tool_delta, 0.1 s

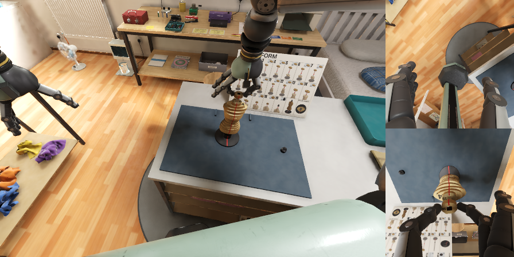R 166 390 466, 2 99 10, -99 1 13, 29, tips 0 -25 145, 23 89 139, 0 22 147, -23 90 139. L -426 347 323, -1 100 1, 82 0 57, 126, tips 0 76 145, 23 -74 147, 0 -74 147, -23 -74 147. Base. Camera 678, 0 79 61, 100 0 0

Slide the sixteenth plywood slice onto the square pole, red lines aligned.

R502502504500500500485t500503499i500500500m500495498r500499501 L500500500 B500500500
